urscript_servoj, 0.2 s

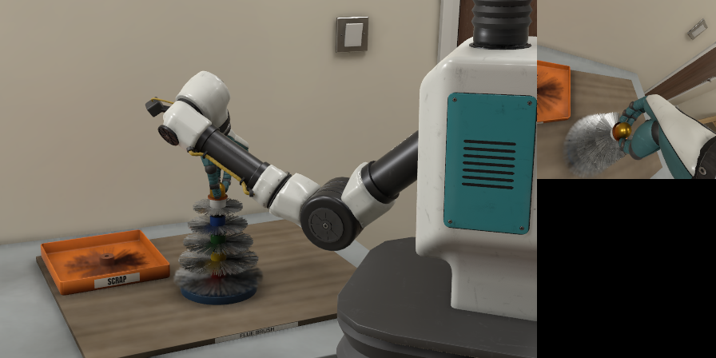R joints 42 8 79 -32 -109 66, 536 -395 979, 0 0 -100, 9 -100 0, 24, tips 9 27 124, 25 65 125, 7 67 125, -11 43 56, -22 42 51. Torso joints 359. Base. Camera -97 1001 1468, 34 -89 -29, -93 -36 0
servoj([0.7342, 0.1468, 1.3764, -0.5560, -1.9044, 1.1584])
rq_move(191)
set_thumb([0.009, 0.027, 0.124])
set_index([0.025, 0.065, 0.125])
set_middle([0.007, 0.067, 0.125])
set_ring([-0.011, 0.043, 0.056])
set_little([-0.022, 0.042, 0.051])
set_torso([0.359])
set_base([0.000, 0.000, 0.0000])

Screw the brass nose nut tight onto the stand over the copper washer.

servoj([0.7488, 0.1498, 1.3955, -0.5555, -1.9238, 1.1262])
rq_move(120)
set_thumb([0.013, 0.009, 0.123])
set_index([0.025, 0.082, 0.125])
set_middle([0.007, 0.083, 0.125])
set_ring([-0.011, 0.043, 0.059])
set_little([-0.022, 0.041, 0.053])
set_base([0.000, 0.000, -0.0003])
